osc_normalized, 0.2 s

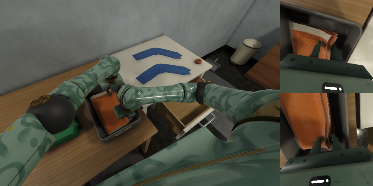R 388 -72 40, 20 13 -97, 11 -99 -11, 34. L 551 -54 39, 7 13 -99, 11 -99 -12, 34. Base. Head -26 54. Camera 136 -33 572, 52 -25 -81, -44 -90 0

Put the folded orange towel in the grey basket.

[0.000, -0.013, 0.010, -0.031, 0.007, 0.001, 0.38, -0.003, -0.008, 0.003, -0.026, 0.007, 0.000, 0.38, 0.000, 0.000, 0.000, 0.000, 0.000]
